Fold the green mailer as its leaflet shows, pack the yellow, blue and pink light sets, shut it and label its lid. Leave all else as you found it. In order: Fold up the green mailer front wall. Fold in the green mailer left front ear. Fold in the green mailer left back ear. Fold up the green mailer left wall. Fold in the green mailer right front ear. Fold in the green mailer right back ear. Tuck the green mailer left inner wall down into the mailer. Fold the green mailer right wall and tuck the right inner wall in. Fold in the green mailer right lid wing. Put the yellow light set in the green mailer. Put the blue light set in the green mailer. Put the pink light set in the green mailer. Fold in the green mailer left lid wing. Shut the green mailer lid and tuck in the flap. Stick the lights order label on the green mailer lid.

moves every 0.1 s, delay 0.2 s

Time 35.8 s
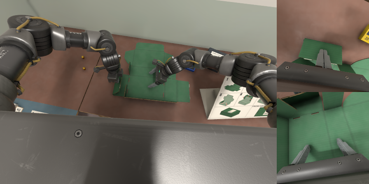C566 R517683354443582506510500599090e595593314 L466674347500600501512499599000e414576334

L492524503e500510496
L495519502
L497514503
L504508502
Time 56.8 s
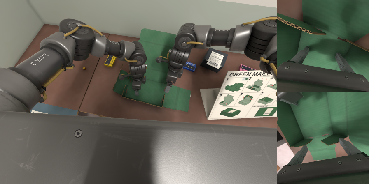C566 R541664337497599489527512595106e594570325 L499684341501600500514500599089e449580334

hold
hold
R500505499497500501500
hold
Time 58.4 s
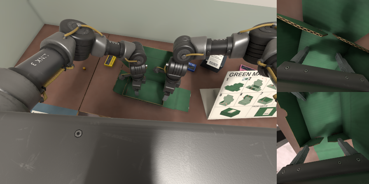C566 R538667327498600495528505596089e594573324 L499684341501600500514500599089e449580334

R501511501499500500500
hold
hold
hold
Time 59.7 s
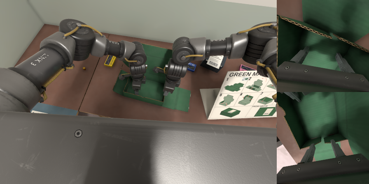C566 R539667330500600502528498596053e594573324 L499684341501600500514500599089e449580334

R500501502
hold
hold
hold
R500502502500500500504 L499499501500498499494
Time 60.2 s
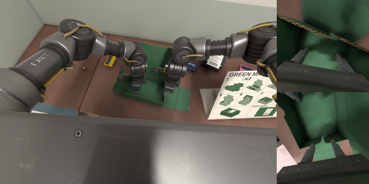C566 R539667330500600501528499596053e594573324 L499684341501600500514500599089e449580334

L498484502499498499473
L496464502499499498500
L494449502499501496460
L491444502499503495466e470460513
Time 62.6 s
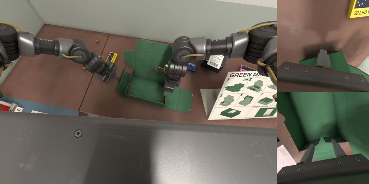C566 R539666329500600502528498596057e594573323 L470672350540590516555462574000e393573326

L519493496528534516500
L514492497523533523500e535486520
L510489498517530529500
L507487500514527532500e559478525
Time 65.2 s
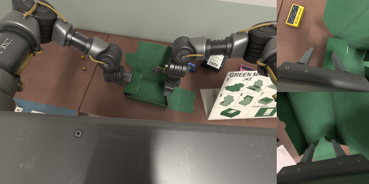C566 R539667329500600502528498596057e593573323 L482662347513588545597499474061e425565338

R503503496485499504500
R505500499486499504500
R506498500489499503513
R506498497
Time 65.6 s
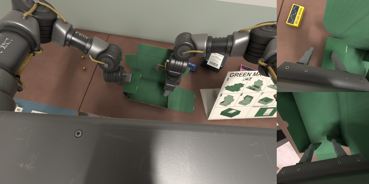C566 R539666328496599488526513596059e595573323 L482662347513588545597499474061e425565338

R505500493497500500511
R504501491499500500500
R504502491500500500511
R503502491501500500500
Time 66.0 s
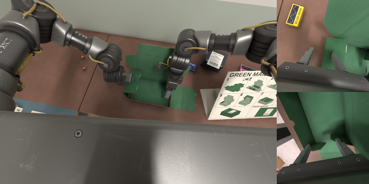C566 R540664326495598481525520595083e596572323 L482662347513588545597499474061e425565338

R504502491501500499511
R503502490501500499500
R503502492501500500500
hold
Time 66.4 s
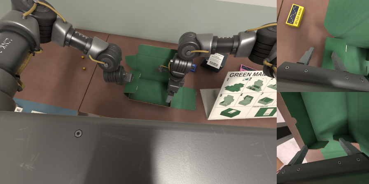C566 R541664323496599483525517595105e598572322 L482662347513588545597499474061e424565338

hold
hold
hold
R503502500500499500497
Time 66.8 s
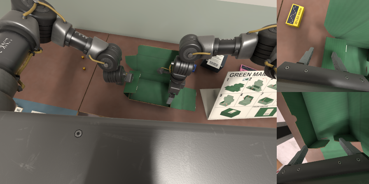C566 R542665321496599485525516595105e599573321 L482662347513588545597499474061e424565338

R506502501501498500494
R509503501502497499500
R509504502502497499490
R506505502505499499500
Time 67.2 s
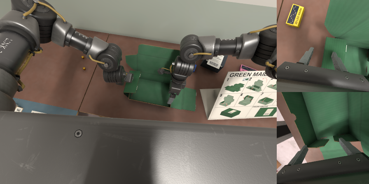C566 R543665321496599486523515596099e600573321 L482662347513588545597499474061e425565338

R503507503509500498491
R502508504508500498500
R502507506506500498489
R502509506505500499500
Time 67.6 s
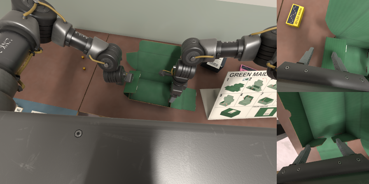C566 R545666322499600495522506597085e601573320 L482662347513588545597499474061e425565338

R502510505506500499490
R502510504
R502509503
hold
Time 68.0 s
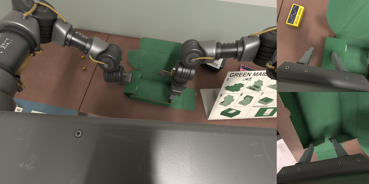C566 R546667325500600502522499598063e601574320 L482663347513588545597499474061e425565338

hold
hold
hold
R501509500498500500500
R501510499496500501500
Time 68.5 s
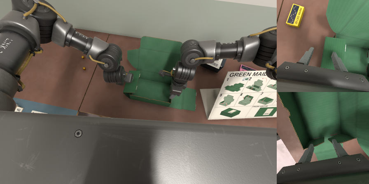C566 R546667326500600502522498598062e601574320 L482662347513588545597499474061e425565338

R501511499494500502495
R501511498493500502500
R501512498492500502492e497503500
R501511498491500502500
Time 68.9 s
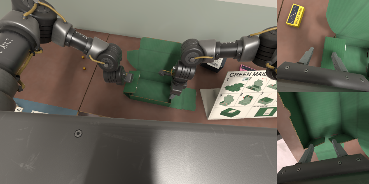C566 R546667325499600498522502598059e601574320 L482662347513588545597499474061e425565338

R501510498492500502500
R501510499495500501500
hold
hold
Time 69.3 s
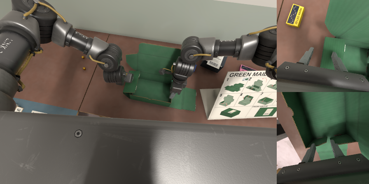C566 R546668324497599487521514597049e601573321 L482662347513588545597499474061e425565338

L506502499500498500500
R502509501500500500500 L511503496500497500500
L514504495500497500500
L513503495
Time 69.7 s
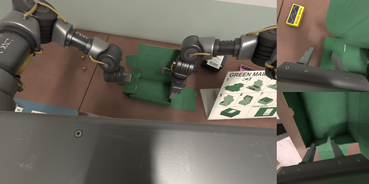C566 R546668324497599485521516596049e601574321 L483663347513588545597499475061e426566338

L513503495499499500500
L513502495
L509502497
hold
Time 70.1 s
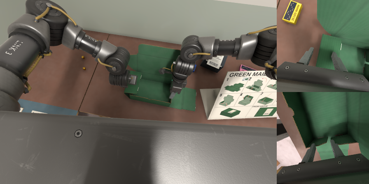C566 R546668324496599484521516596049e600574321 L488664344512588546598498478061e433568338

L501501502500500501500
hold
hold
hold
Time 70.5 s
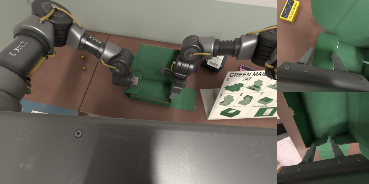C566 R546668324496599484521516596049e600574321 L490664343511588546598499478061e435569338

hold
hold
L501502503
hold
hold
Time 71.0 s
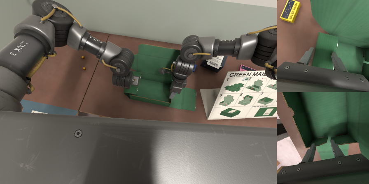C566 R546668324496599484521516596049e601574321 L490664343511588546598499478061e436568338

hold
L500503501499500496503
L499504502498500492506
L498505502497499490500
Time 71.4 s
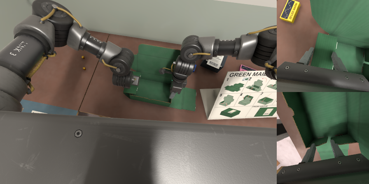C566 R546668324496599484521516596049e601574321 L490664344511588546598499478061e436569338

L498505502497499490500
L498505501498500491500
L499504502498500491497
L502502501499500494500
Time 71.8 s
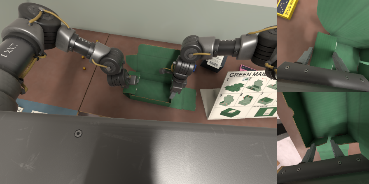C566 R546668324497599484521516596049e601574321 L489665344521588543597487480067e424571337

L505501501500500498487
L509501500
L509501500500500501492
L508502500500500503500
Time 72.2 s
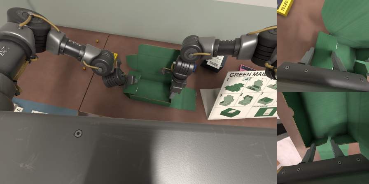C566 R546668324497599484521516596049e601574321 L490666344528586542596479480054e417572335

L506502500500500505489
L506502500501500507500
L506501501501500507500
hold
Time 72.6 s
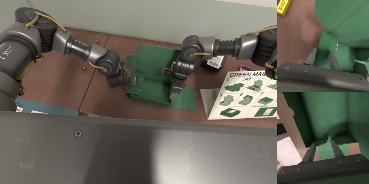C566 R546668324497599484521516596049e601574321 L492666343525587543596482480036e423573336

L502501502
hold
hold
hold
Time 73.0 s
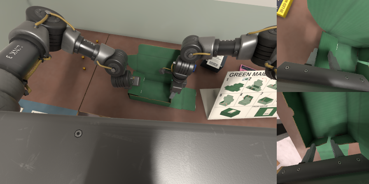C566 R545668324496599484521516596049e600574321 L493666343520588543597488480036e429572337

L503506503502501506500e520500501
L504512504503501510496e534503500
L504517504502501510500
L501521503501501506485
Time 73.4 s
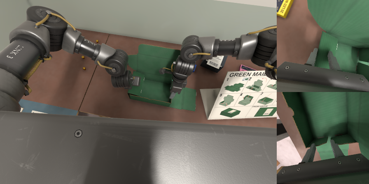C566 R546668324497599484521516596049e601574321 L494667343518588544597491479035e432572337

L498520503
L496518502500500500487
L495513502
L496508502
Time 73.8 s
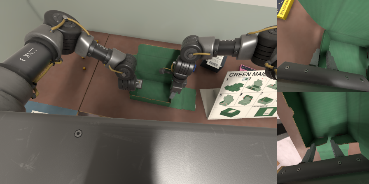C566 R546668325497599485521516596049e600574321 L494672344511588547597500478022e439575336

L497504502
L497502502
L497501502499500501496
R501509501
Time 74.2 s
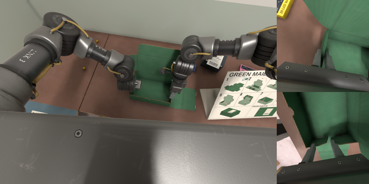C566 R545668324496599484521516596050e600574321 L493674344511588547598500478013e437576336

hold
hold
hold
L497498502
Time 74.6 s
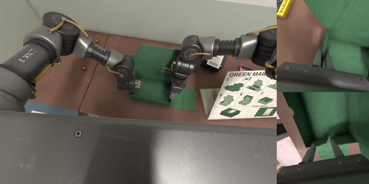C566 R545668324496599484521516596050e600573321 L493674344511588546598499478012e437576336

L497496502
hold
hold
hold
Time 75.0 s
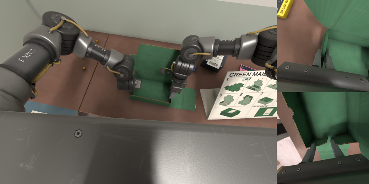C566 R546668324497599484521516596050e600573321 L492673344511588546598499478011e437576336

hold
hold
L497508502
L497516502
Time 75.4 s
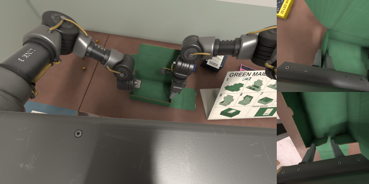C566 R546668324497599484521516596049e600573321 L492673344511588546598500478011e437576336

L498520502
L498525502
L498525502
L498522502
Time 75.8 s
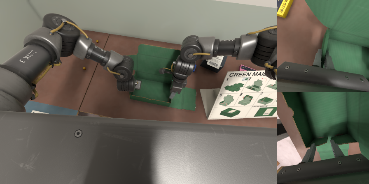C566 R546668325497599485522515596049e600574322 L492676345511588547598500478010e437578336

L499519502
L499520502
Le498513495
L499516503
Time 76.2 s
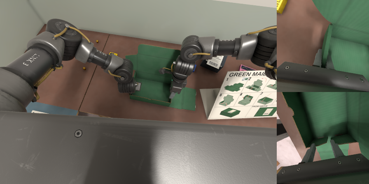C566 R546668325496599485521516596050e600574322 L492681345510588546598500478010e437581335

hold
hold
R502501500
R503492499 L499513504
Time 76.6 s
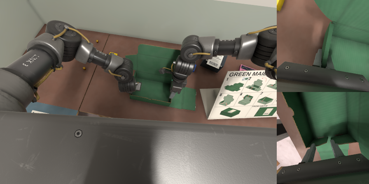C566 R546668325496599485521516596050e600574322 L492681344509590543598500479010e437582335

R503483501500499500500 L495508503504499499500
R505477504501497500492e507478503 L489503501504497499500
R510480510504492500500e507476503 L479502498504494500500
R514487516506488499480 L472501495504492500500
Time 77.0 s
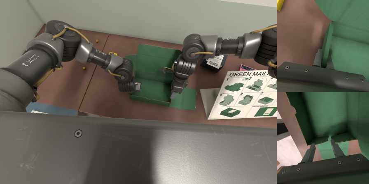C566 R546664323496599485521516597051e601571321 L491681343509590543598500479010e436582334

R516494520507485499500 L468502492504491500500
R518500522507485500485 L469502492504490500500
R519507523507486500500 L469503492503490500500
R519513522506489500492 L470504492502490500500
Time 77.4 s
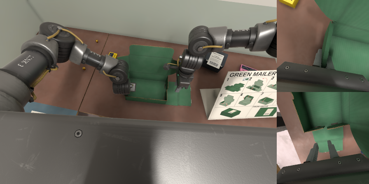C566 R551658328499600491507509599031e605564321 L482681341505589545599500490010e430583333

R520521521504493499500 L469504492502490501500
R521527520502496499496 L470504492503490501500
R520530518501498500500 L479508495503494501500
R518530516501499500495 L489511498503497501500
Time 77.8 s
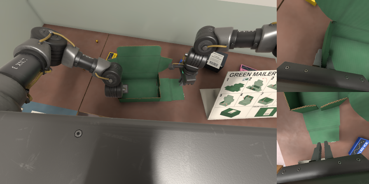C566 R559663337500600499491501600011e608565319 L470681337498589545600500504010e422585331

R515525512 L494512499
R510519510500500500500
R504509506 L495511499
hold
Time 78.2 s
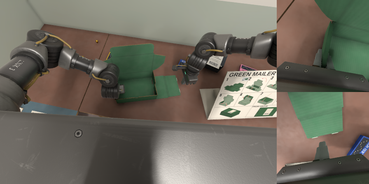C566 R567675344500600500488500599000e608571317 L466681337495590544599500511010e419587330

hold
hold
hold
hold
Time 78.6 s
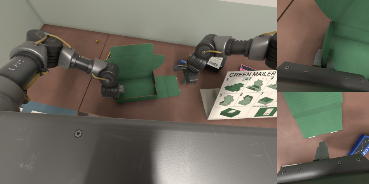C566 R568677345500600500489500599000e608572317 L466681337495590543599500512010e419586330

R498498499
hold
hold
hold
R499508503
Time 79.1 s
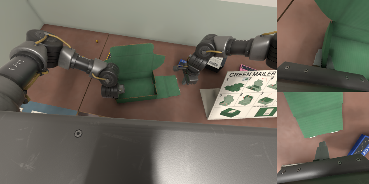C566 R568677345500600500489500599000e609572317 L466681337495590543599500512010e419586330

R499516505
R498518505
R499514505e492506502
R499512504
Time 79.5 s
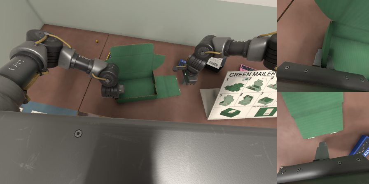C566 R568680346500600500489500599000e607574317 L466681337495590543599500512010e419586330

R498510503
R493506501
R489503500
R483503499
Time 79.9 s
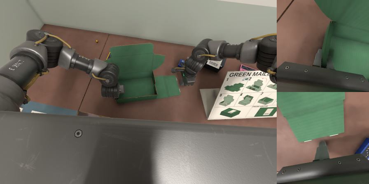C566 R568685347500600500489500599000e604577317 L466681337495590543599500512010e419587330

R483503499
R484503499
hold
R493503500500499501500
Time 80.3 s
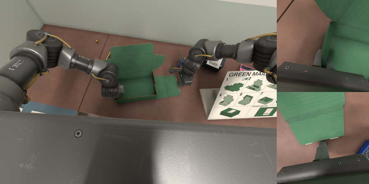C566 R564685347501600500489500599000e602577318 L465681337495590543599500512010e418586330

hold
hold
R494500500
R493496500
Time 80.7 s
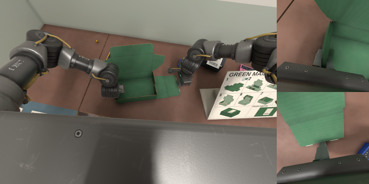C566 R563685347501600500488500599000e601577319 L465681337495590543599500512010e419587330

R492491500
R491486500
R489481499
R486478499
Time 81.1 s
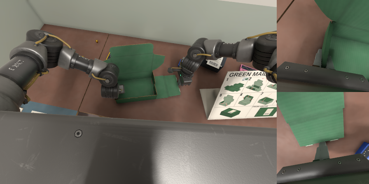C566 R563683347501600500488500599000e601576319 L465681336495590543599500512010e418587330

R479477498
R472478498
R463485496
R460494496e476499510
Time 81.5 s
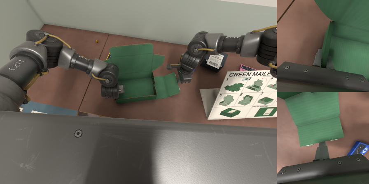C566 R559674346501600501488500599000e602572320 L465681336495590543599500512010e418587330

R460501496
R462504497
R465509497
R467515497
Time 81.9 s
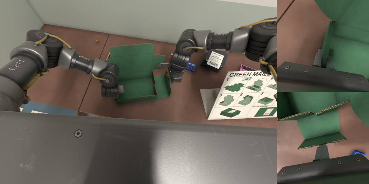C566 R544671344500600500488500599000e594571324 L466681336495590543599500512010e419587330

R473519497
R483518498
R497505501
R511491502
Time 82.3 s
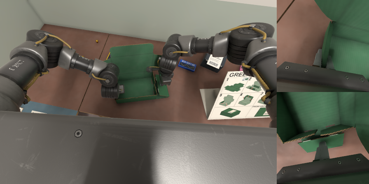C566 R533677343500600500488500599000e583576325 L466681336495590543599500512010e419587330

R524484504
R533489505
R529504505e522496495
R520519504e510506495
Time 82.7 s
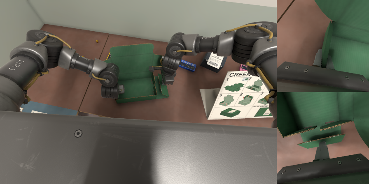C566 R539674344500600500488500599000e586575325 L466681336495590543599500512010e419587330

R512525502
R507523502
R505518502
R502514501
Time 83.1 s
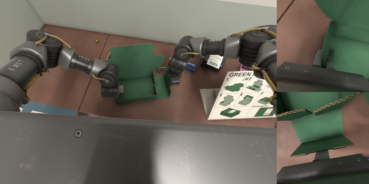C566 R546680345500600500488500599000e592576323 L465681336495590543599500512010e419587330

R495507501
R488502499
R488496499500500501500
R492491500499500504500
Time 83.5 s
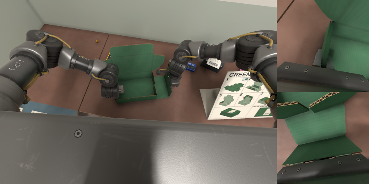C566 R546685345500600500488500599000e591580322 L465681336495590543599500511010e419587330

R490484500498500512500
R487480499499498520500
R482477499507489524500
R477476499516479524500
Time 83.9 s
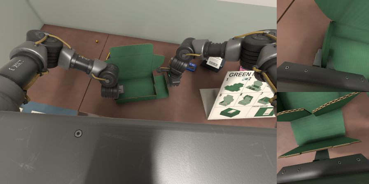C566 R545680345491600499488500599000e593578321 L465681336495590543599500512010e419587330

R476480499526471516500e537498480
R479486500532468506500
R481490499532467495500
R482492499531466487500
